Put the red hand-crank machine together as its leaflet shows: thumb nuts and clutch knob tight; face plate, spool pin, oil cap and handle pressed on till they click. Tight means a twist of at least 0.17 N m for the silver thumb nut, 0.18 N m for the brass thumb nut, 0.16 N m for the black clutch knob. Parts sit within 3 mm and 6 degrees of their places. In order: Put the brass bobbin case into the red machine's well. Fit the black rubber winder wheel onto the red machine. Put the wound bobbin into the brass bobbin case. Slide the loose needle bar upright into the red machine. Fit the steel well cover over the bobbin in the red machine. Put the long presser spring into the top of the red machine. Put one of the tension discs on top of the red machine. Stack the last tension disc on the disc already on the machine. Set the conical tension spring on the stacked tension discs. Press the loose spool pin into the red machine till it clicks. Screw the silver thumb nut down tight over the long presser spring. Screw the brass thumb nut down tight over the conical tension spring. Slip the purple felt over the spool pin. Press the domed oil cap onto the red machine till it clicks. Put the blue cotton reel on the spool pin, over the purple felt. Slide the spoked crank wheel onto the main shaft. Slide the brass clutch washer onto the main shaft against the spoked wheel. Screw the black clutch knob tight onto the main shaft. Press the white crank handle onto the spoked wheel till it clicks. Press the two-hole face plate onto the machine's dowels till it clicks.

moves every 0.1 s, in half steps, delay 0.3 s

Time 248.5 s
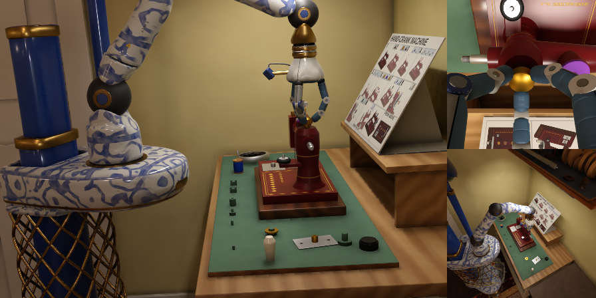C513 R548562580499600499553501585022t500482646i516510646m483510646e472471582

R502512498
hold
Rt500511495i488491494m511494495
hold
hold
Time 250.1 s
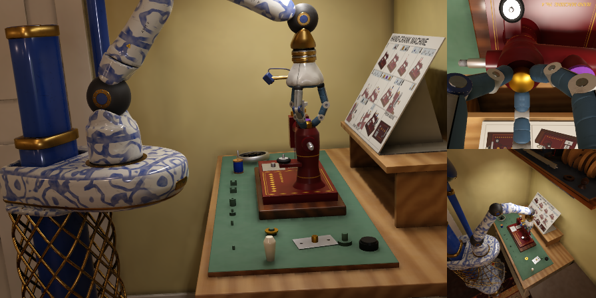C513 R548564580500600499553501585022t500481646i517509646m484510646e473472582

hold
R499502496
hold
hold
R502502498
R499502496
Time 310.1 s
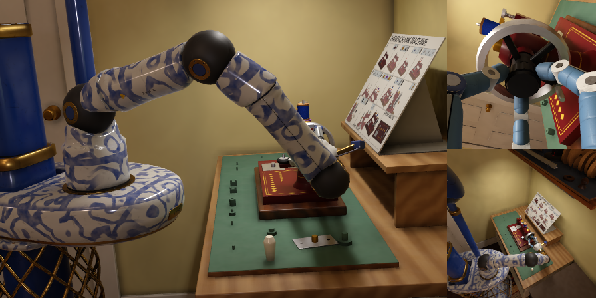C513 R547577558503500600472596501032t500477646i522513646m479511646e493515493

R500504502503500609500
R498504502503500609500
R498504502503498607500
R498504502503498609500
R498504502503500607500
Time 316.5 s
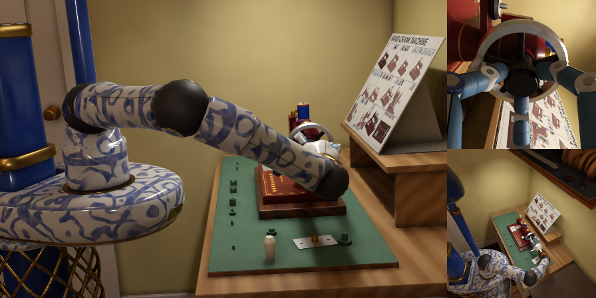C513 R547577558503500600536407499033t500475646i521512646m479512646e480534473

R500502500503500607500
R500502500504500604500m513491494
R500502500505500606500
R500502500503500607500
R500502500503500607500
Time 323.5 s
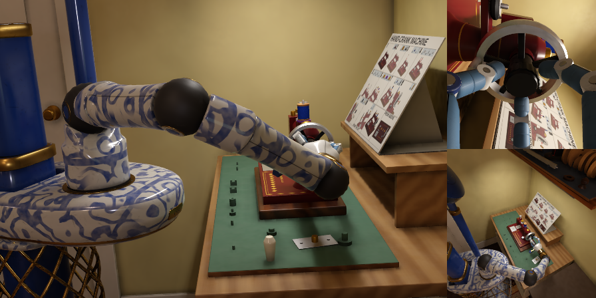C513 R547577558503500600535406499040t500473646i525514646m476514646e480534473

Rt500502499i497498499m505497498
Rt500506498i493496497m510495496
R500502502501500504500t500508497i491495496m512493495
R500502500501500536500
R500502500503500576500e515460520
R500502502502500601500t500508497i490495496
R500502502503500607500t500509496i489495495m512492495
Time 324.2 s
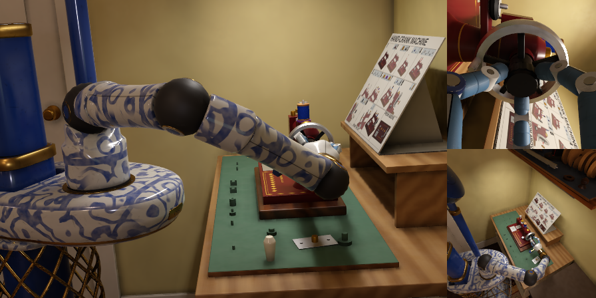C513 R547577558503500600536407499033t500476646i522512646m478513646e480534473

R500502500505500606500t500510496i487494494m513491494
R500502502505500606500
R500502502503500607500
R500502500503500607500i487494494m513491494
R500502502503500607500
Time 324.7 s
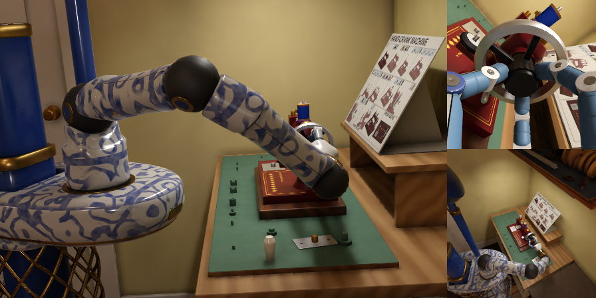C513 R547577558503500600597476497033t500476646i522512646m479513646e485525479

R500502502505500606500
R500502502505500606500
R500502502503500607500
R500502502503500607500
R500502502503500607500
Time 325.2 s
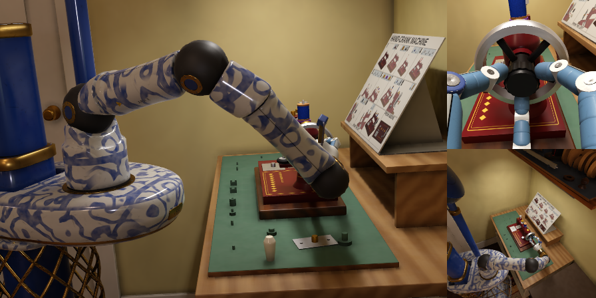C513 R547577559503500600574567498032t500476646i522512645m479512646e489519486

R498502502503500607500
R498502502505500606500
R500502502505500608500
R500502502503500607500
R498502502503500607500
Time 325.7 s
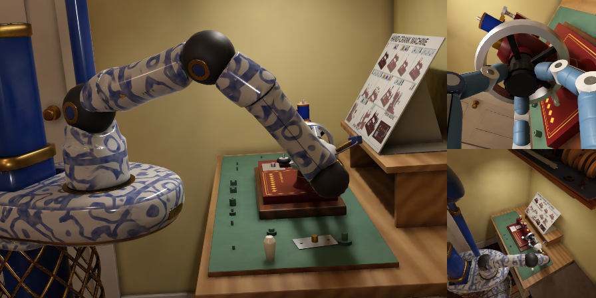C513 R547577559503500600485599500032t500476646i522512645m480512646e492515492

R498502502503500607500i486495494m512490494
R498502502503500609500
R499502504503500607500
R498502502505498606500
R498502502504498604500
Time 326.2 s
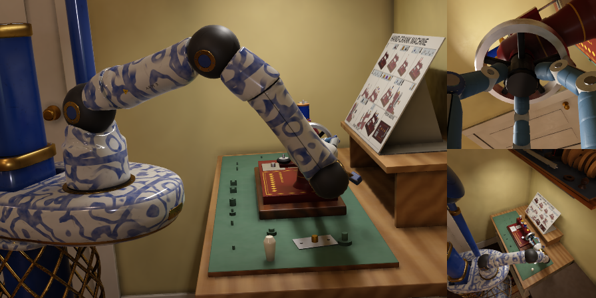C513 R547577559503500600409541503032t500476646i522512645m479512646e495513498

R498502502503500607500
R499502504502500605500
R501502504502498572500
R500502502502498530500
R498502502501500506500
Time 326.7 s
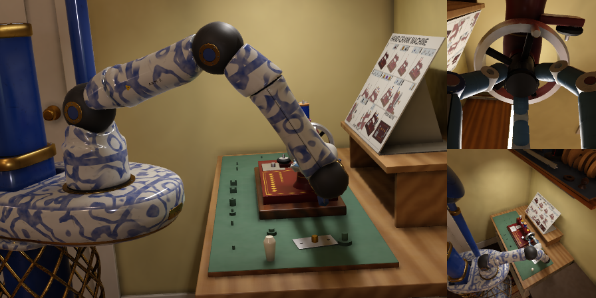C513 R547577559504500600415447503032t500476646i521512645m479511646e497512502

Rt500511495i488494495m513492494
hold
Rt500510496i490495496m511493495
Rt500504499i496498499m505497499
Rt500499500i500501500m499500500
Rt500499500i501501500
Rt500498500i501501500m499501500
Rt500498500i502501500m498501500
hold
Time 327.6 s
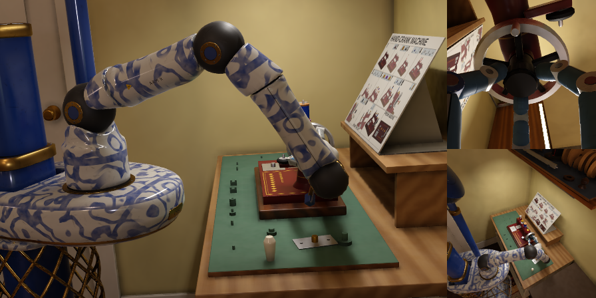C513 R547577559504500600429429503035t500474646i522513646m478512646e497512504

R500502500i501500500
R500502500499500496500t500499500i501500500m498501500
R500502500499500464500t500499500i501501500m499502500
R500502500497500424500t500498500i502501501m499502500
R500502498496500400500
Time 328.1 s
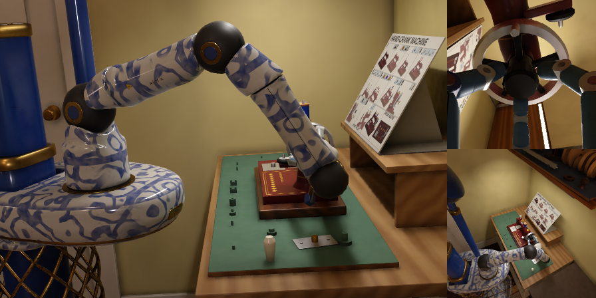C513 R547577559503500600429430502039t500472646i524513646m476513646e497512504

R500502498497500393500i501501501
R500502500497500393500
R500502500495500394500
R500502500496502396500e492498489
R500502498498500395500
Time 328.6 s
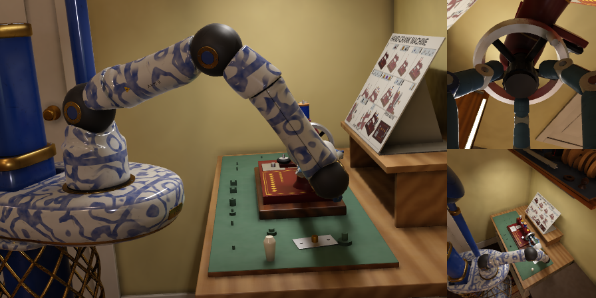C513 R547577559503500600400498503043t500470646i526515647m475515646e496513500

R500502498497500393500
R500502500497500393500
R498502500497500393500
R500502500497500393500
R500502498495500394500
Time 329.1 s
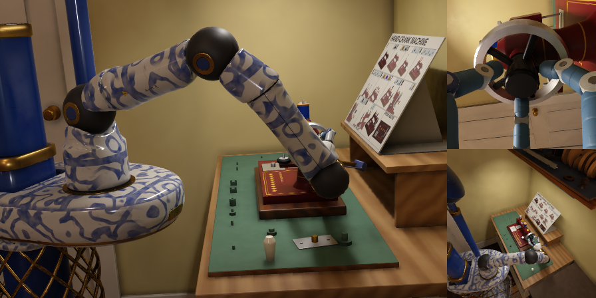C513 R547577559503500600443582502044t500470646i526515647m474515646e494514496

R500502498495502394500
R500502498497500393500
R500502500498500395500
R500502500497500393500
R500502498497500393500
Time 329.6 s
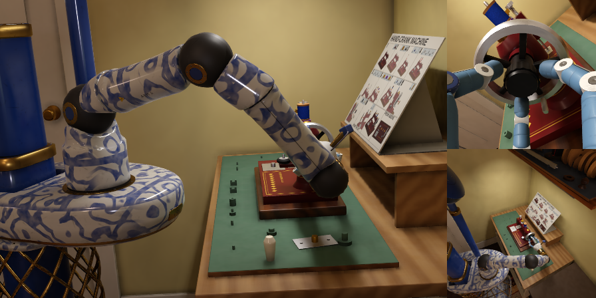C513 R547577559503500600537593498044t500470646i526515647m474515646e491516490

R500502498496500396500
R500500500495500394500
R500502500497500393500
R500502498498500395500
R500502498497500393500
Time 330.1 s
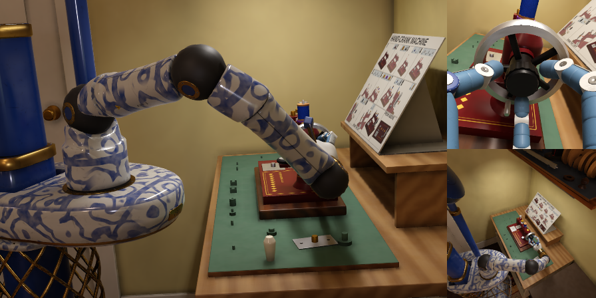C513 R547577559503500600598521497044t500470646i526515647m474515646e488521484

R500502500495500394500
R500502500495500394500
R500502500496500398500
R500502498498500430500
R500502498500500470500
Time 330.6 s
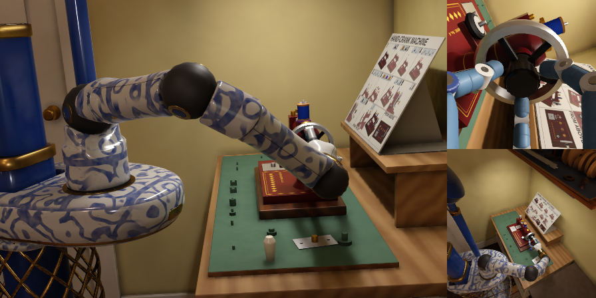C513 R547577559503500600572430498044t500470646i526515647m474515646e484528477

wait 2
Ri498499500m501499500
Rt500504500i496497500m504498500
Ri496497500
Ri496498500m504498500
Rt500504500m503498500
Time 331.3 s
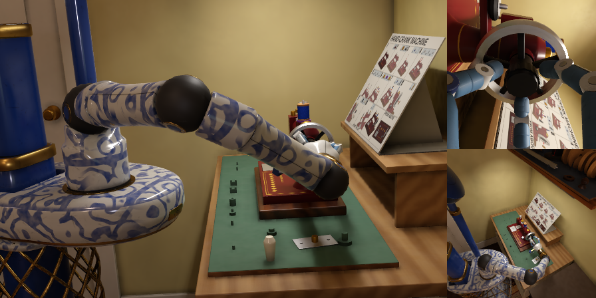C513 R547577559503500600537407499043t500470646i525515647m475515646e481533474

Rt500502499i494497498m505497498
Rt500509497i486492494m513492494
Rt500515493i478488488m521488489
R500502500499500504500t500516493i477487487m522487488
R500502500501500536500
R500502500503500576500i478487488
R500502500504500598500
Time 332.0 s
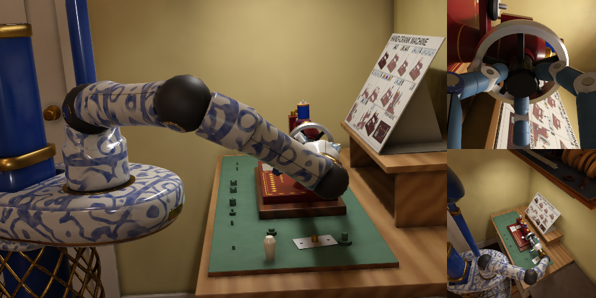C513 R547577559503500600537407499032t500476645i521512646m479512646e481533474

R500502500502500605500i478488488
R498502500503500607500
R498502500505500606500
R500502500505500606500
R500502500503500607500
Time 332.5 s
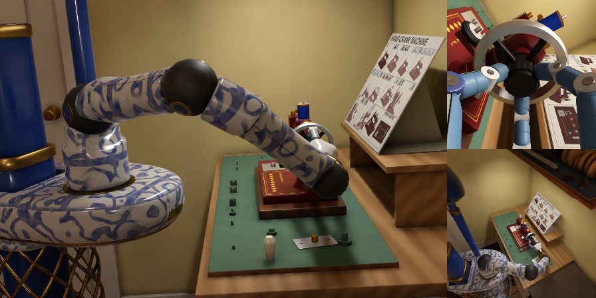C513 R547577559503500600591458497032t500476645i521512646m480512646e484526478

R500502500503500607500
R500502502505500606500
R500502502504500604500
R498502500503500607500
R498502500503500607500
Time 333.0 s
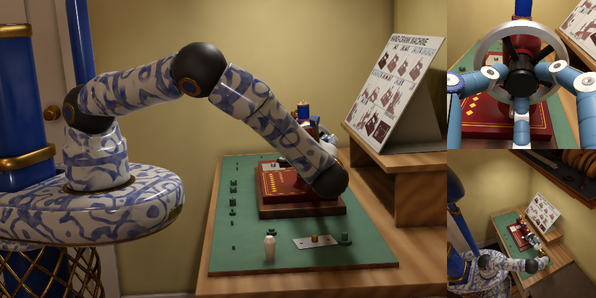C513 R547577559503500600585553497032t500476645i521512646m480512646e488520485

R500502502505500606500
R500502502505500606500
R498502502503500607500
R498502502503498607500
R500502502504500604500
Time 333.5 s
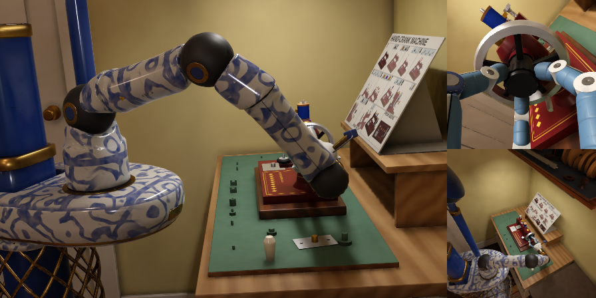C513 R547577559503500600504600500032t500476645i521512646m480512646e492516491

R500502502504500586500
R498502502503500564500
R498502502501500550500
R500502502500500546500
R500502502500498546500
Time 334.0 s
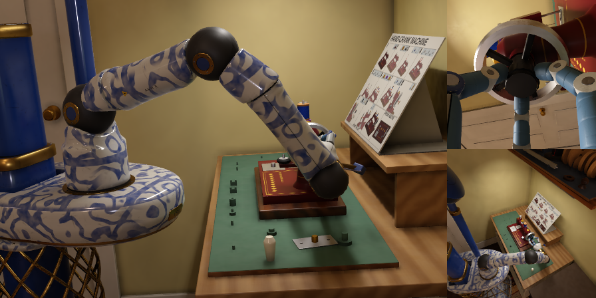C513 R547577559503500600425567503032t500476645i521511646m480512646e494514496

R500502502503498548500
R500502502503500548500i477490488m519487489
R498502502500500546500
R498502502500500546500m517484489
R500502502502500546500i475493488m516484490
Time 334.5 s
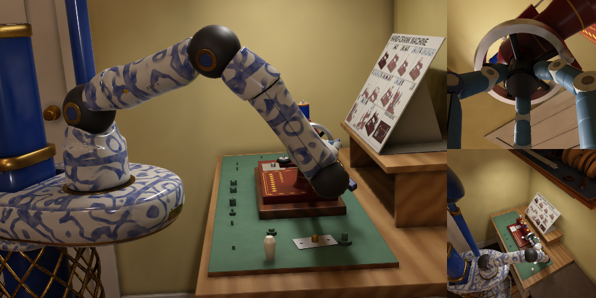C513 R547577559503500600404528503032t500476645i522510646m481514646e495513499

R500502502501500538500
R500502502502500526500i474495488m515483490
R500502502500500518500
R500502500499500496500i473496488m514481490
hold
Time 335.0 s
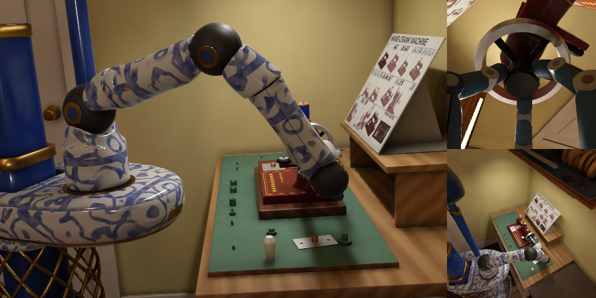C513 R547577559503500600401490503031t500476645i523508646m482514645e496512501

hold
Ri473497488m514481490
hold
Rt500510496i483495493m511490494
Rt500502499i496499499m502497499
Rt500499500i501500500m499500500
Rt500499500i501501500m499500500
Rt500498500i501501500m498500500
Rt500498500i501502500m498501500
Rt500497500i501502500m497501500
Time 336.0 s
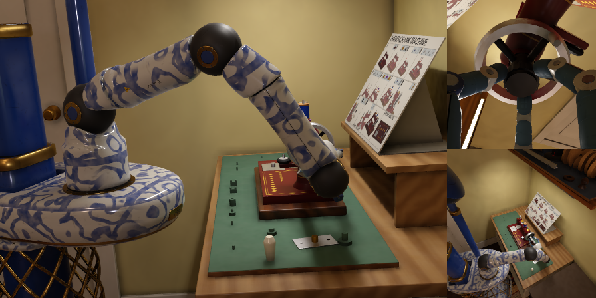C513 R547577559503500600400491503035t500474646i524509646m481515646e496512501

Rt500499500m498501500
Ri502502500m497500500
Rt500499500i501503500m497499500
Rt500498501m497499501
Ri500503500
hold
Rm499500500
hold
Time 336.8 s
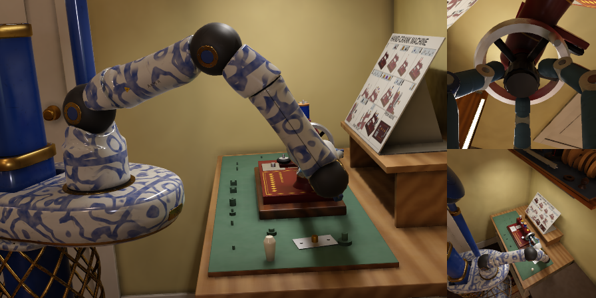C513 R547577559503500600401491503043t500470646i527514647m475516646e496512501

R499502494
R496502474497500496500
R492504455490500489500
R480510444472496474500
R470514444456494458500
R466516444451490452500
R466518442449484453500
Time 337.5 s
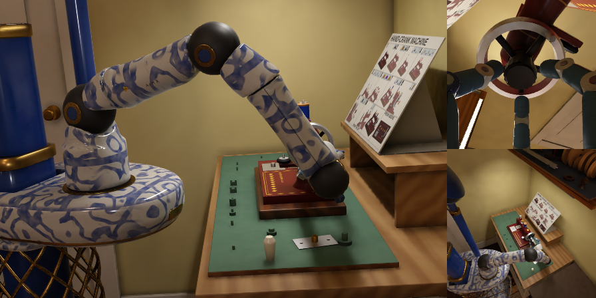C513 R546577554504503600400494504045t500470647i527515647m474516647e495511499

R466518442447478453500
R466516444447476455500
R466516444448472459500
R466518444448466461500
R466518446449462465500
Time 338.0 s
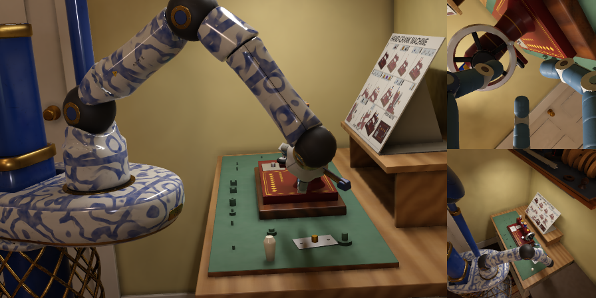C513 R538582538503544590407534487045t500470647i527515647m474516647e486494501

R466520446449460467500
R466520446448458471500
R466520444448456475500
R466520446449454479500
R466520446447452483500
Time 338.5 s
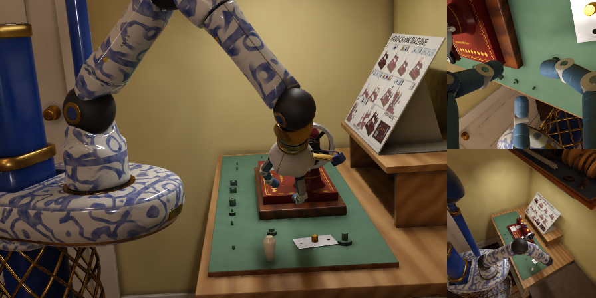C513 R528587523502578562434547442045t500470647i527515647m474516647e476480508

R466524446448448489500
R469528450451452493500
R474536459459460496500
R482534472471472498500
R492522487484486500500
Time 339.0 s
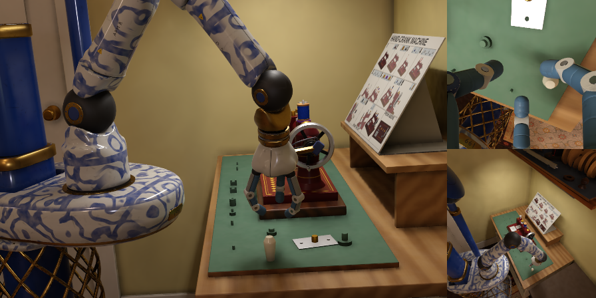C513 R519593507500598521475521406045t500470647i527515647m474516647e470472517

hold
hold
hold
hold
R498518500500500502500t500504500i497498500m503498500
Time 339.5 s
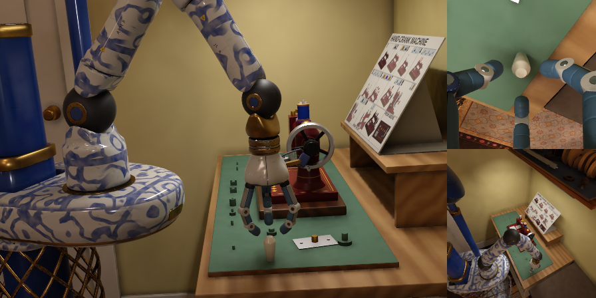C513 R515599499500600500497500400045t500470647i527515647m474516647e471472521

R498536498t500503499i496498499m504498499
R498542498t500509497i489494496m511493496
R500536498500498500500t500501500i499499500m501499500
R498522500t500506498i493496497m507496497
Rt500497502i503502502m497502502
